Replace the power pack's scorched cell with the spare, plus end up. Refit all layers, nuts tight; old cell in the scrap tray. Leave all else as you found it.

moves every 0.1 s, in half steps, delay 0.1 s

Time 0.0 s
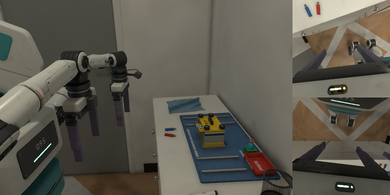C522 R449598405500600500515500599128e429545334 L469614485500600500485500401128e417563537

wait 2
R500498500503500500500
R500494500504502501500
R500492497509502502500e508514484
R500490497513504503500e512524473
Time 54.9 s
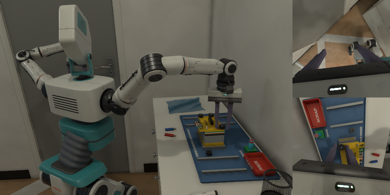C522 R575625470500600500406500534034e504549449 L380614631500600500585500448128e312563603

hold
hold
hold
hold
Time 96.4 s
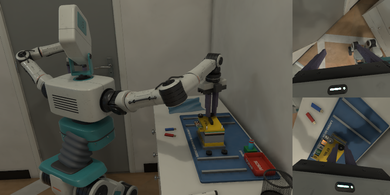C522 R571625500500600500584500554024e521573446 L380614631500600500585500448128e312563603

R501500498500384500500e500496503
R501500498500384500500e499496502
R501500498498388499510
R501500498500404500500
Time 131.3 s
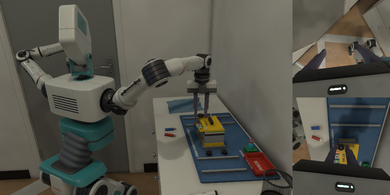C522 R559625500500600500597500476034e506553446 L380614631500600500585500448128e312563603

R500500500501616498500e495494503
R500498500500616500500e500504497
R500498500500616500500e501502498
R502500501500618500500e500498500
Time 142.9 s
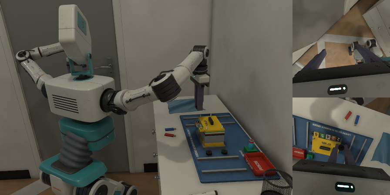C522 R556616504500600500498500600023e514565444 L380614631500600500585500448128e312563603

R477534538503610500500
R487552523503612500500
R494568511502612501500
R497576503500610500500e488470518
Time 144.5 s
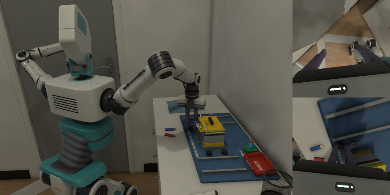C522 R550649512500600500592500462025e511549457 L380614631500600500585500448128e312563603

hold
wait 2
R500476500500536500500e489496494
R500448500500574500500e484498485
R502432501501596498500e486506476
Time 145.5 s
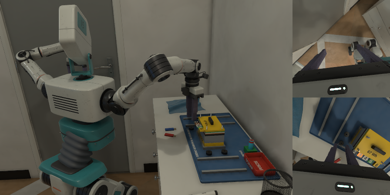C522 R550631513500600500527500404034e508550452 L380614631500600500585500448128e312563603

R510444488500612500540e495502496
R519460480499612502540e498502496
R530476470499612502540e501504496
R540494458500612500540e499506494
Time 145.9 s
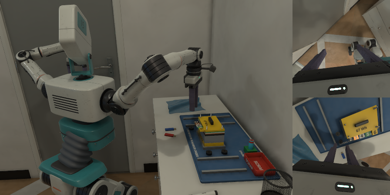C522 R553618510500600500444500417047e507550450 L380614631500600500585500448128e312563603

R546506450500608500540e499504494
R541508456500592500540e497496500
R531506469498568499520
R517502483498536499500
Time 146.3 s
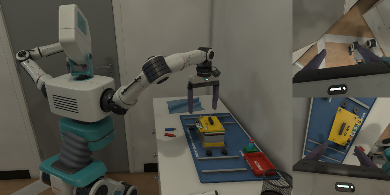C522 R562618500500600501402500482120e507551449 L380614631500600500585500448128e312563603

R505500494500512500500
hold
hold
hold
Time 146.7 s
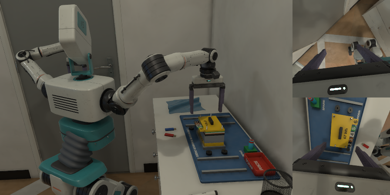C522 R564619498500600501400500499122e506550450 L380614631500600500585500448128e312563603

hold
R499500502
hold
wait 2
R500520500
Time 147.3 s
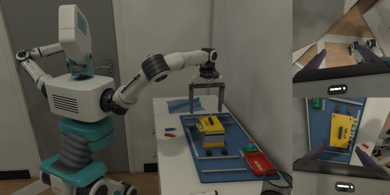C522 R564619498500600500400500499122e506550450 L380614631500600500585500448128e312563603

R500538500
R500544500
R500542500
R500532500
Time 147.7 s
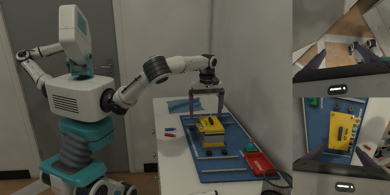C522 R564626498500600500400500499122e507551450 L380614631500600500585500448128e312563603

R500522500
R500516500
R500516500
R500510500
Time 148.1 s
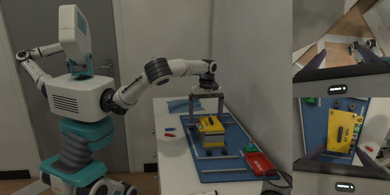C522 R564631498500600500400500499122e508552449 L380614631500600500585500448128e312563603

hold
hold
R500500500500500500485
hold
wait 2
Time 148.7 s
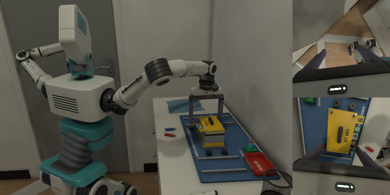C522 R564632498500600500400500499120e508553449 L380614631500600500585500448128e312563603

hold
hold
R500500500500500500491
hold
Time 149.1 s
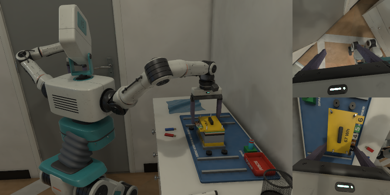C522 R564632498500600500400500499105e508553449 L380614631500600500585500448128e312563603

hold
hold
R500500500500500500491
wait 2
R500492500
R500482500
R500468500
R500458500
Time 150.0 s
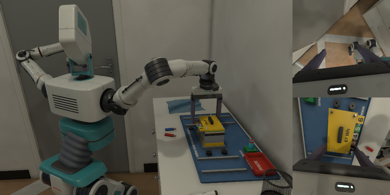C522 R564631498500600501400500499105e508553449 L380614631500600500585500448128e312563603

R500450500
R500450500
R500456500
R498462499
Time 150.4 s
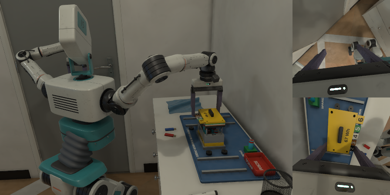C522 R564621498500600501400500499105e506550450 L380614631500600500585500448128e312563603

R500470500
R500478500
R500488500
hold
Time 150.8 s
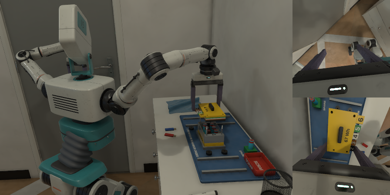C522 R564615498500600501400500499105e505548451 L380614631500600500585500448128e312563603

hold
R506496518
R512496536497500500500e525500523
R517496552e533500535
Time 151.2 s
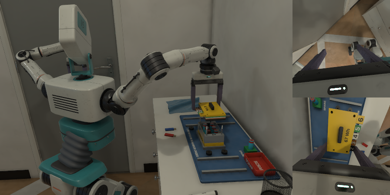C522 R565614500500600501400500499105e506548452 L380614631500600500585500448128e312563603

R520496561e531494544
R520496563e529492550
R522496565e527492553
R522496565
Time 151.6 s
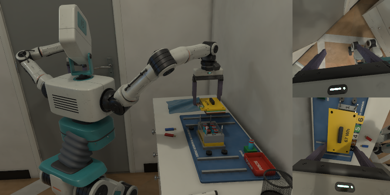C522 R569614512499600500400499499105e514547462 L380614631500600500585500448128e312563603

R522494565
R523494563
R522494565e525506554
R520496563e528514551
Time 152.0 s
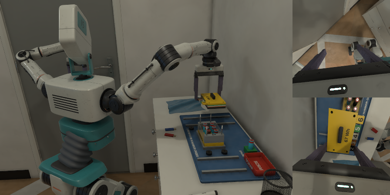C522 R574613527499600500400499499105e519546476 L380614631500600500585500448128e312563603

R522500562
R520510561
R517524555e519518546
R514540537e523528522
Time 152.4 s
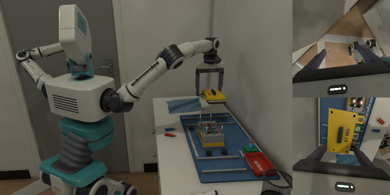C522 R578614541499600500400499499105e525549489 L380614631500600500585500448128e312563603

R509556520
R502564510
R500564503
R500564500
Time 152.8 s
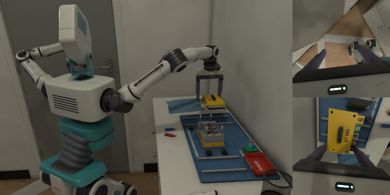C522 R580626547499600500400499499105e529554493 L380614631500600500585500448128e312563603

R500564497498502499500
R500554497
R500542500
R498528499
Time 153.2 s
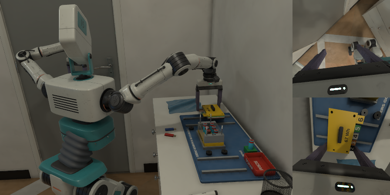C522 R580640547500600500400500500105e531558492 L380614631500600500585500448128e312563603

R498518499
R500510500
R500508500500500500517
R500504500
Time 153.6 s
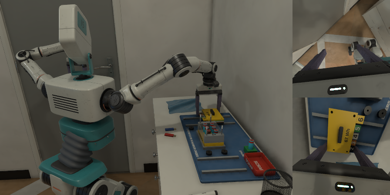C522 R580646547500600500400500500105e532559492 L380614631500600500585500448128e312563603

hold
hold
hold
hold
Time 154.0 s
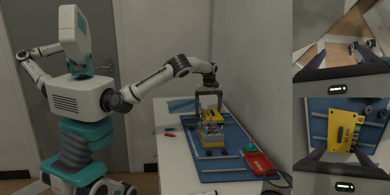C522 R580646547500600500400500500121e533559492 L380614631500600500585500448128e312563603

hold
hold
R500488500
R500472500
R500460500
